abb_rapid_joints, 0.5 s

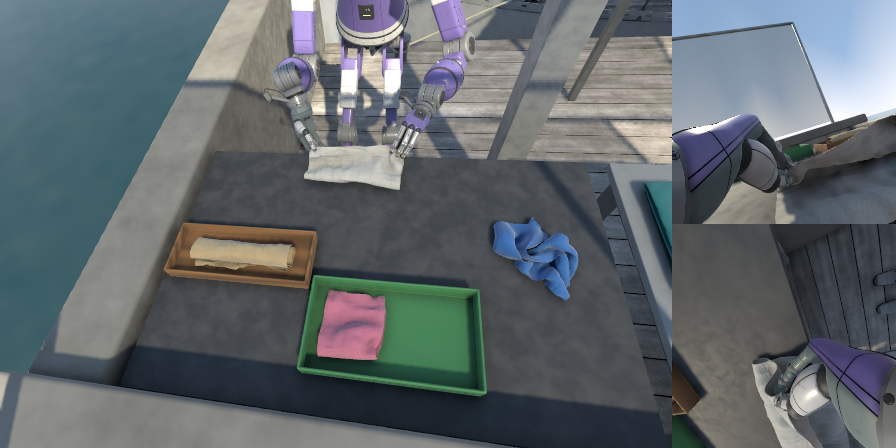R joints 46 3 -3 109 24 -89 156, 589 -104 871, 80 56 -21, -17 -12 -98, 0, tips 16 42 123, 21 54 125, 4 53 124, -13 49 122. L joints 29 27 -16 108 19 -11 23, 570 135 859, 67 -42 -61, -67 1 -74, 0, tips 13 -41 124, 22 -48 125, 3 -47 126, -13 -47 122. Torso joints 396. Base. Camera 1306 151 1647, -51 -17 -85, -15 98 -11
T_ROB_R: MoveAbsJ [46.0,3.3,-3.4,109.1,24.0,-88.6,156.2], vmax, fine, tool0;
T_ROB_R: g_MoveTo 0.0;
T_ROB_R: Set_thumb [16.1,42.0,123.2];
T_ROB_R: Set_index [21.3,54.4,125.3];
T_ROB_R: Set_middle [4.5,52.7,124.4];
T_ROB_R: Set_ring [-12.7,49.0,121.7];
T_ROB_L: MoveAbsJ [29.1,26.9,-15.5,107.7,18.8,-11.5,23.5], vmax, fine, tool0;
T_ROB_L: g_MoveTo 0.0;
T_ROB_L: Set_thumb [13.3,-40.6,124.4];
T_ROB_L: Set_index [22.0,-48.2,125.0];
T_ROB_L: Set_middle [2.9,-47.0,125.5];
T_ROB_L: Set_ring [-12.8,-47.1,121.9];
Set_torso [396.2];
Set_base [0.0,0.0,0.0];

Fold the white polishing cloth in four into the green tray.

T_ROB_R: MoveAbsJ [39.0,4.0,-3.7,112.6,24.0,-85.2,155.5], vmax, fine, tool0;
T_ROB_R: Set_thumb [17.3,55.9,117.3];
T_ROB_R: Set_index [20.4,44.6,121.3];
T_ROB_R: Set_middle [3.9,49.4,122.4];
T_ROB_L: MoveAbsJ [25.7,26.5,-15.2,107.6,18.0,-8.5,22.8], vmax, fine, tool0;
T_ROB_L: Set_thumb [17.6,-66.7,112.2];
T_ROB_L: Set_index [18.9,-32.5,117.6];
T_ROB_L: Set_middle [4.8,-38.7,120.9];
T_ROB_L: Set_ring [-12.8,-47.4,121.8];
Set_base [0.1,0.1,0.0];
